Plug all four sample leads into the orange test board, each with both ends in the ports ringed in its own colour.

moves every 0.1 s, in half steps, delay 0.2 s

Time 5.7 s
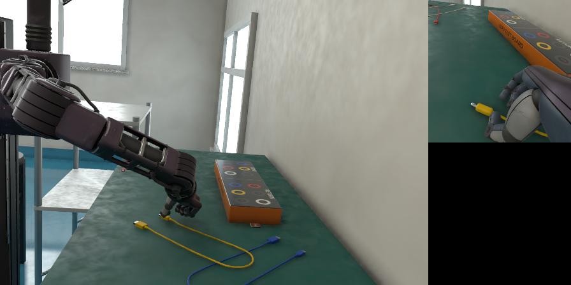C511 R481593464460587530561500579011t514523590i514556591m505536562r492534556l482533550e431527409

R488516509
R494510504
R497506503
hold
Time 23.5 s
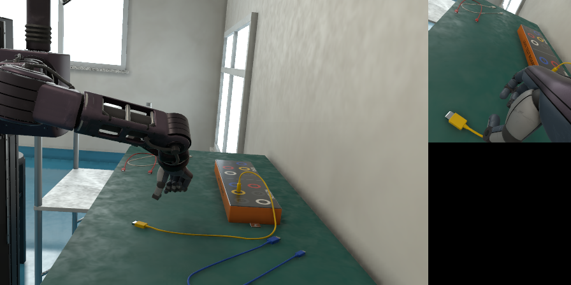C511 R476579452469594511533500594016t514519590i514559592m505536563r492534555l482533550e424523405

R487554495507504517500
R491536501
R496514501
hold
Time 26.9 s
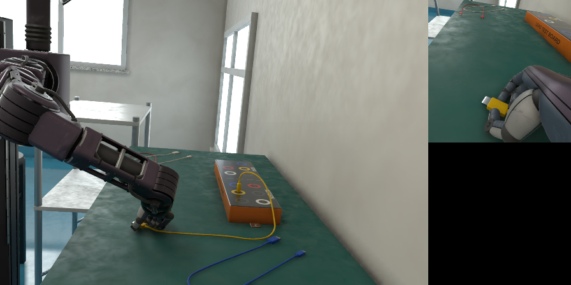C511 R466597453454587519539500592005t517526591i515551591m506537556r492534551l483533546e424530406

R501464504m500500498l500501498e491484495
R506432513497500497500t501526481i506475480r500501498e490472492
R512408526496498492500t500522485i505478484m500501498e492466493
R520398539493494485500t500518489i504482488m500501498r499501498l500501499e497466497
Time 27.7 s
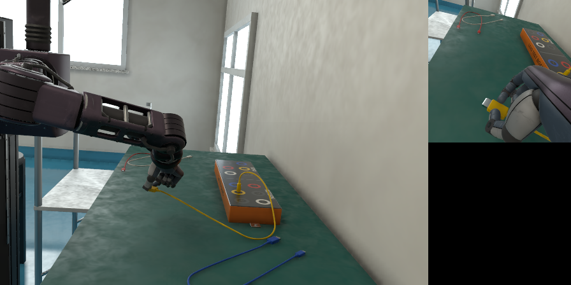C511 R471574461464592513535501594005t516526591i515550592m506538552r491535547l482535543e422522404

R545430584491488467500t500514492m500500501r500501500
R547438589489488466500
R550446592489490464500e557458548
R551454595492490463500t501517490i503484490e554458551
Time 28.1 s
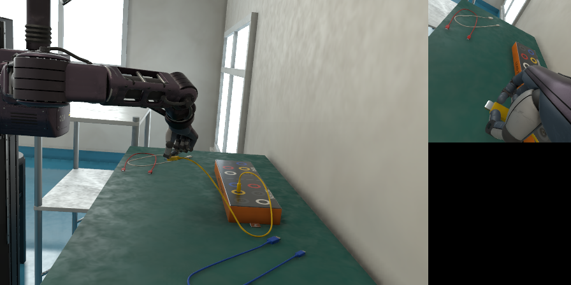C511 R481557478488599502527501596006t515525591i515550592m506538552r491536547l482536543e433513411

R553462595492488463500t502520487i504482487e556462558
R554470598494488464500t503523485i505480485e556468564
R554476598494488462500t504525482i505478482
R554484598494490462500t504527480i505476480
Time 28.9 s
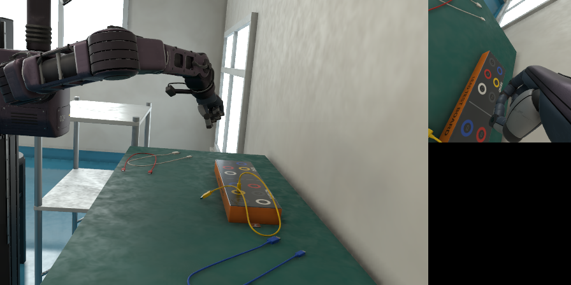C511 R505547516538592495512501599000t515534588i516542589m506538553r491536547l482536543e454502439

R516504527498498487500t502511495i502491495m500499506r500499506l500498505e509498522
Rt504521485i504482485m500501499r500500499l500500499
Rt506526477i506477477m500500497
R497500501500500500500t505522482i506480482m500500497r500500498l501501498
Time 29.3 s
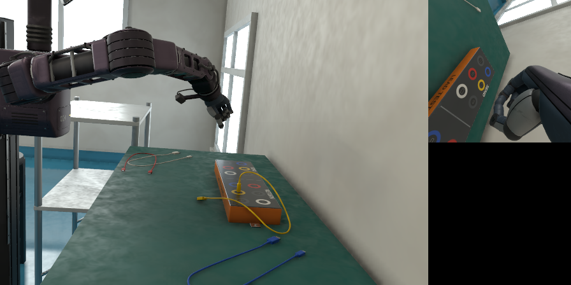C511 R511548524548588495509501600000t514535590i516543591m506536561r491534555l482533549e457501446

Rt503518486i504484486m500500497r500500498l501501498
Rt502513490i503487490r500500498
Rt502508494i503492494m500500497r500500498l500500498
Rt501503497i502497498r500500498l500500498
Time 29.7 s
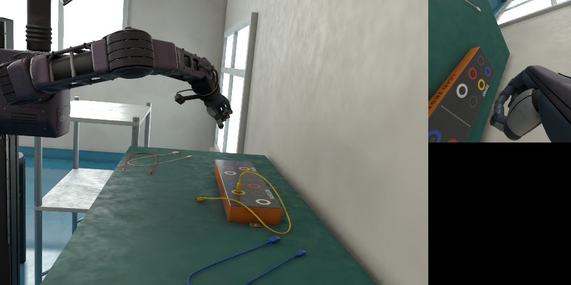C511 R510548524548588495509501600000t514536590i516543591m506537557r492534551l482534546e457501446

Rt500500499i501500500m500500498r500500498
Rt500500499i501501500m500501498r500501498l500501499
R497502497499504502500t500499499m500501499r500501499
R493512483501512504500t500494500i499505500m500500503r500500502l500500501
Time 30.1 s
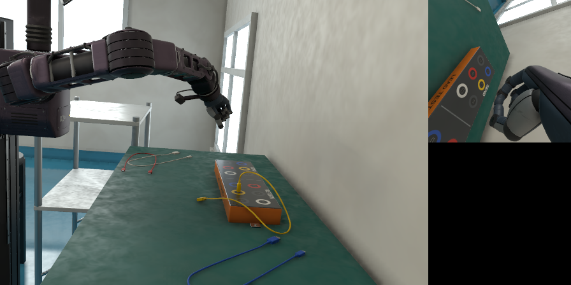C511 R510548524548588495509501600000t514534590i517543591m506537554r492534549l482534544e457501446

R491518471502520511500t500487502i499513501m500499506r500499505l500499503
R491522465504524518500t500485502i498517501m499499507l500499505
R493522466506526525500i498512500m499500505l500499504
R492524468507526528500t500495499m500500503r500500502l500499503
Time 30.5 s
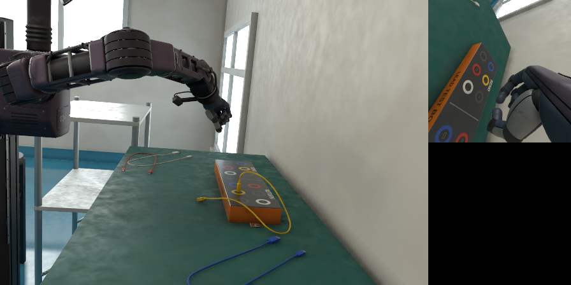C511 R509551519541591491520500598010t514523591i516555592m506536559r492534553l482533547e456502443

R493524466509526529500t500499499i499501500r500500502l500500501
R491524465511526529500l501500501
R492524463511526527500t500501500
R493524466511526527500i500499500
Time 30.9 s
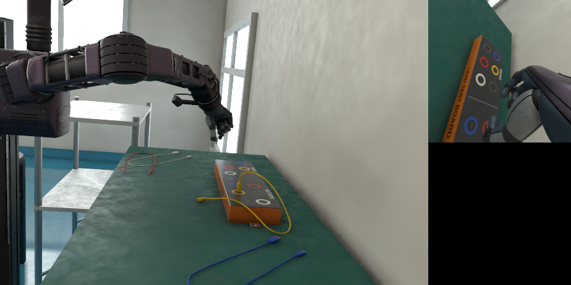C511 R508556513524597491535500594018t514518591i515561592m505536562r492533555l482533549e456504440

R493526466514526526500
R493528466516524527500t500501500e488516474
R493530466517524525500e485518471
R492530468517524525500
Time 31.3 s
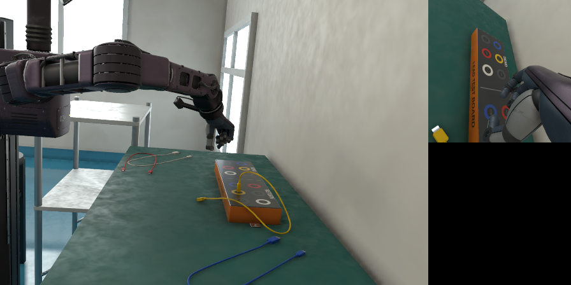C511 R506562505501600499553500585016t514519591i514560592m506536562r492534555l483533550e453509433

R492532469519524524500
R494534470521526524500
R494536470522524523500
R492538474522524523500
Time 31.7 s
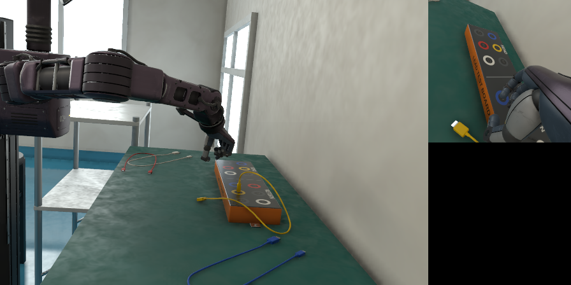C511 R504568499485598513567500574016t514519591i514560592m506536562r492534555l483533550e450514428

R491542478522524521500
R492550480523524519500
R492556487522520516500
R491562495517514512500
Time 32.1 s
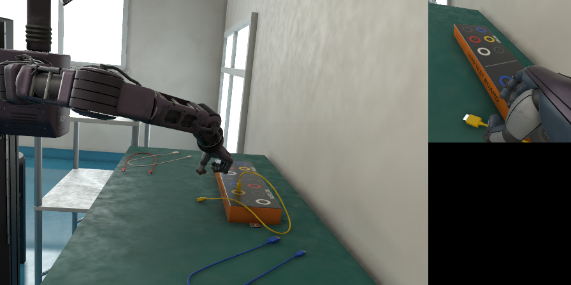C511 R503577494475591532578500562016t514519591i514560592m506536562r492534555l483533550e447522423

R493554502510508508500
R495530502
R497510503
R497500501
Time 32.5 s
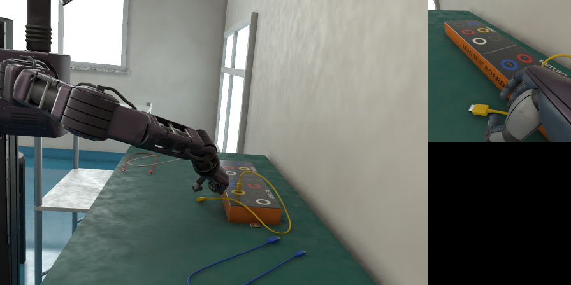C511 R502586494472587541582500557016t514519591i514560592m506536562r492534555l483533550e446529422

hold
hold
R497498508491500495500
R493498514483498488500e512460508
R491496518475498481500e516444514
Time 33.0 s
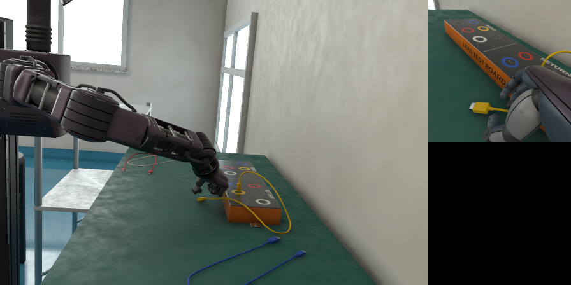C511 R501587494472587541582500557016t514519591i514560592m506536562r492534555l483533550e446530422

R491498520468498478500e521438524
R491500520466498477500
R489506519466498477500
R491516518471498479500
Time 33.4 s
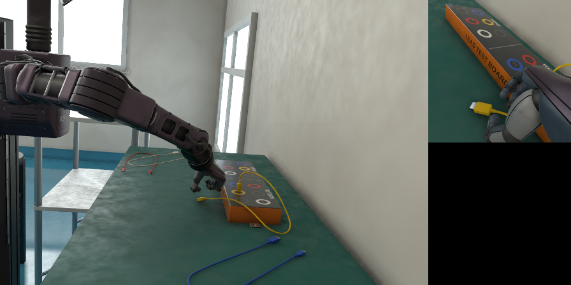C511 R500587497483596524581500558016t514519591i514560592m506536562r492534555l483533550e449521425

R493530519480500484500
R495536513488500492500
R497532508495500496500
R499520504
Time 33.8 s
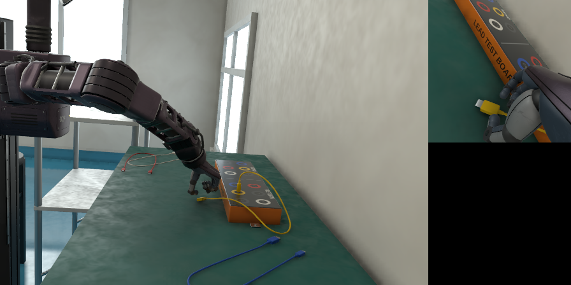C511 R499592499495600507581500559016t514519591i514560592m506536562r492534555l483533550e452517430

hold
hold
hold
Rt500504500i500495500
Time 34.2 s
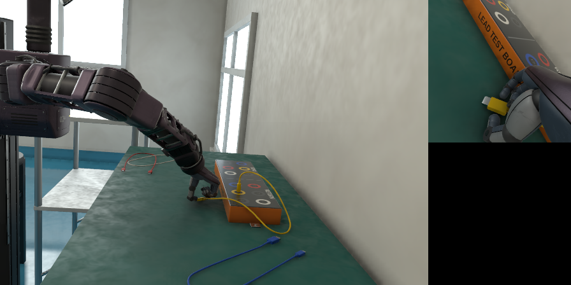C511 R499595500496600505581500559016t514519591i514560592m506536562r492534555l483533550e453521431

hold
Rt500504500i500495500
Ri500495500
Ri501495500
Rt501502500i501495500
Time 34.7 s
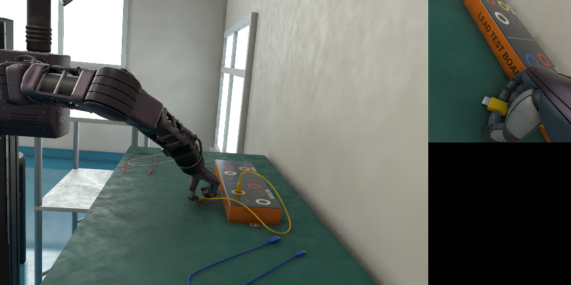C511 R499595500496600506581500559009t514524591i515554592m506536562r492534555l483533550e453521431

Rt501503500i501494500
Rt501507496i502492495
Rt502518489i504483487m500500498r500500498l500500498
Rt504527481i506477478m500500497
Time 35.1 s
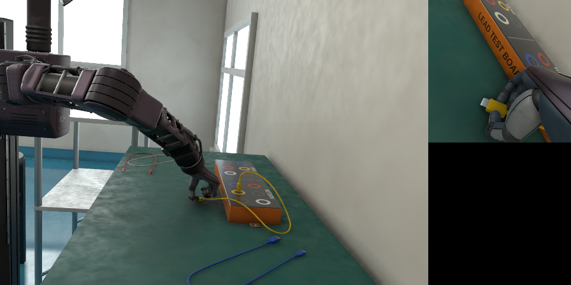C511 R499595500496600506581500559006t515525591i515550593m506536562r492534555l483533550e453521431

Ri505476479r500500497
Rt504529480i507474478m500500497l501500498
Rt502528480m500500497r500500498
Rt502528479i507474477r500500498l500500498
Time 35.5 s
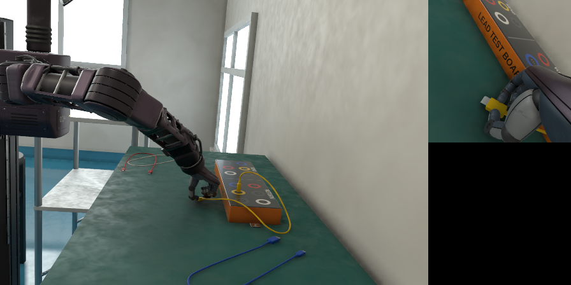C511 R499595500496600506581500559005t517526591i515550592m506536559r492533553l482533548e453521431

Rm500500497r500500498l500500498
R497498501
R499478502m500500498r500500498l500501498
R501450504
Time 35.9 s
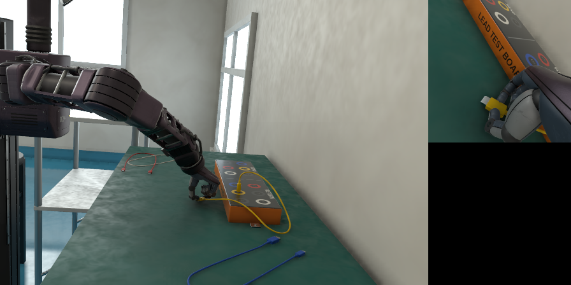C511 R499595500496600506581500559004t517526591i515550592m506536555r492533550l482533545e453521431

R504418512500494500500i507473476m500501498r500501498
R508398520500488500500e497428509
R515386531500478500500
R522386540500468500500
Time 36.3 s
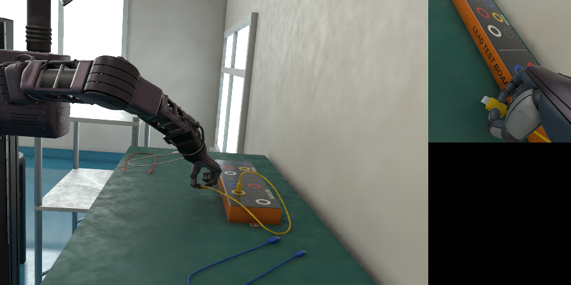C511 R500582501496600506579500562005t517527591i515550592m506537553r492534548l482534544e452511432

R527394550500462500500
R529406557500458500500r499501499l500501499
R530418564500456500500
R532432566500456500500
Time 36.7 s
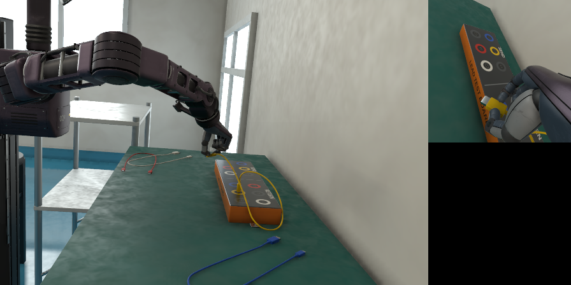C511 R505563509495600504565500576005t517527591i515550592m506537553r492534548l482534544e453504436

R530448566496460492500
R528460563493464485500
R527470561492466476500
R524478557491468471500
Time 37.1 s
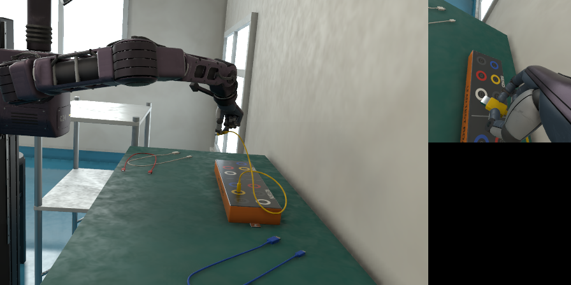C511 R511550521497600502541500591005t517527591i515550593m506537553r491535547l482535543e460505448

R523488555492472469500e509494552
R522494550492474468500
R522500550493476466500t501527479i507473475r500501500
R521504548496476464500
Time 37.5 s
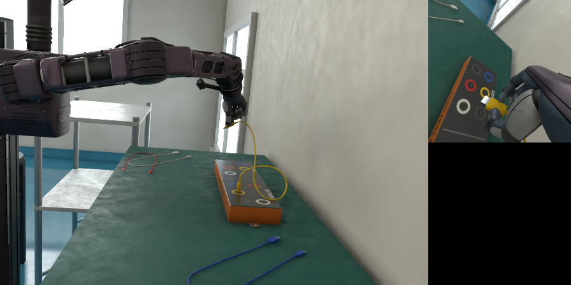C511 R518546533518598497518500598005t517527591i515550593m506537553r491535547l482535543e463504463

R517510547498478463500
R518514545499480461500
R516520544499482461500
R517524542500484460500
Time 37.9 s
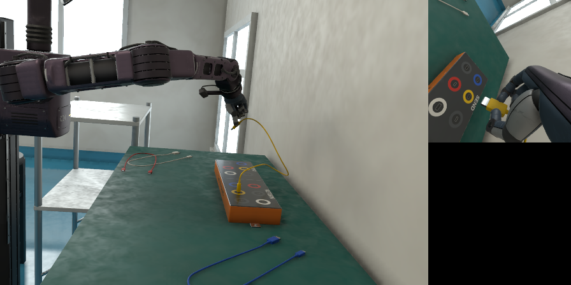C511 R522547541539592498505500600005t515527591i515551593m506537553r491536547l482535543e464506467

R518530540501488460500e502506518
R518536538502492458500e502506520
R517542536502496458500t504526481i507472474
R514548537502496458500e505536521
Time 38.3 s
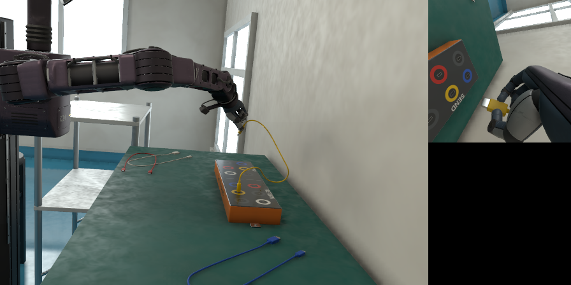C511 R528553550565576504494500600004t514527590i515552593m506537553r491536547l482535543e465509472

R515560535503498461500e508582513
R518574534503498461500
R519576524503502469500
R514570514
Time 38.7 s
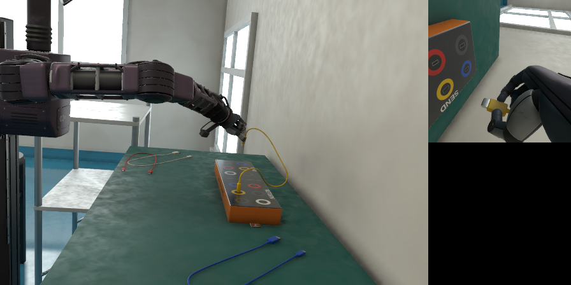C511 R531563557581559506492500600004t514527591i515551593m506537553r491536547l482535543e466516475

R508548507
hold
hold
hold
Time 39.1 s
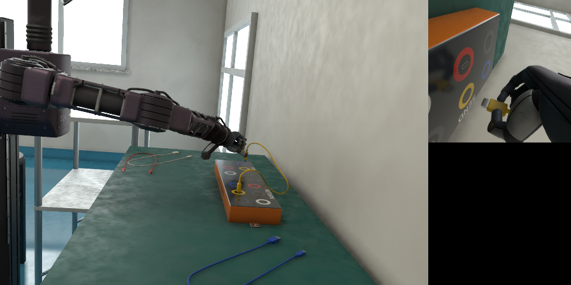C511 R534575559586550506493500600004t514527591i515551593m506537553r491536547l482535543e465534479

hold
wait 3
R500498500
hold
hold
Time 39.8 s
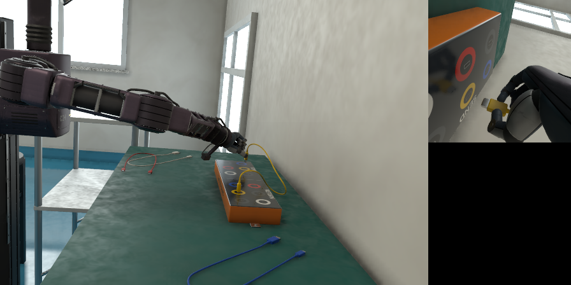C511 R534575559586550506493500600004t514527591i515551593m506537553r491536547l482535543e465535479

hold
R497508501505496498500
R496518501510494495500
R496522499513494494500
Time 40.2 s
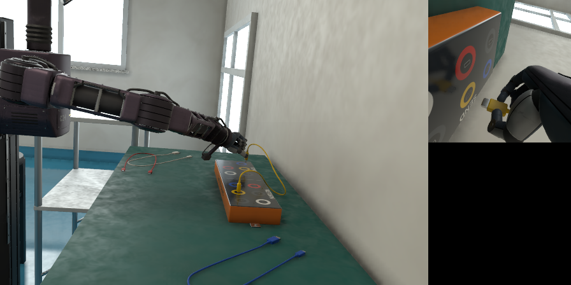C511 R534575559587550507492499600004t514527591i515551593m506537553r491536547l482535543e465535479

R496518499511494493500
R498514499
R497512501
R497508501
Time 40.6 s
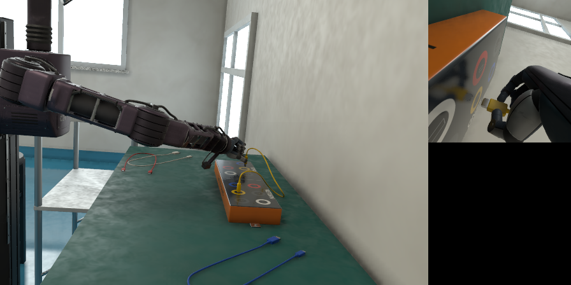C511 R534578559588546514488493599004t514527591i515551593m506537553r491536547l482535543e464542477

R497506503
R497506501
R499506502
R499506502
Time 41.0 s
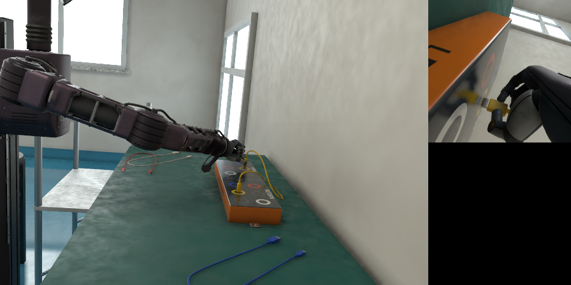C511 R534580559588546514488492599004t513527591i515551593m506537553r491536547l482535543e463544477

R499504502500500500500
hold
hold
R498506499
R499510497
